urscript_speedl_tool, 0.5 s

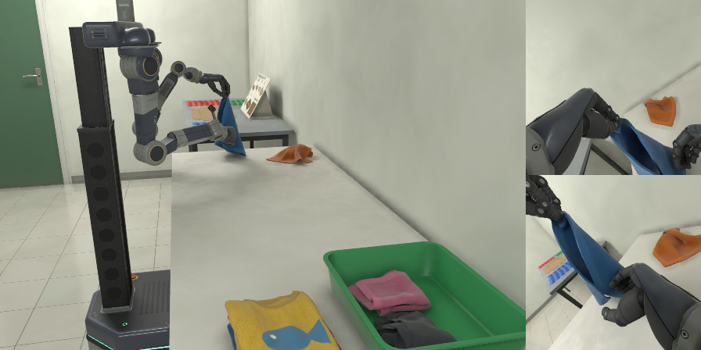R -199 460 1988, -46 44 77, 86 0 51, 41, tips 15 19 124, 21 75 125, 4 75 125, -13 75 122, -28 78 109. L -175 284 2055, 50 86 10, -85 50 -16, 0, tips 14 -43 124, 24 -42 123, 4 -55 126, -12 -47 122, -27 -49 109. Base. Camera 1377, 0 31 95, 100 1 0

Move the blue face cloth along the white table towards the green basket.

speedl(in_tool([-0.012, -0.002, 0.034, 0.23, 0.14, -0.12]), a=5) # right
rq_move(146) # right
set_thumb([0.000, 0.000, 0.000]) # right
set_index([0.000, 0.000, 0.000]) # right
set_middle([0.000, 0.000, 0.000]) # right
set_ring([0.000, 0.000, 0.000]) # right
set_little([0.000, 0.000, 0.000]) # right
speedl(in_tool([0.000, 0.000, 0.000, 0.00, 0.00, 0.00]), a=5) # left
rq_move(255) # left
set_thumb([0.000, 0.000, 0.000]) # left
set_index([0.000, 0.000, 0.000]) # left
set_middle([0.000, 0.000, 0.000]) # left
set_ring([0.000, 0.000, 0.000]) # left
set_little([0.000, 0.000, 0.000]) # left
set_base([0.000, 0.000, 0.000])
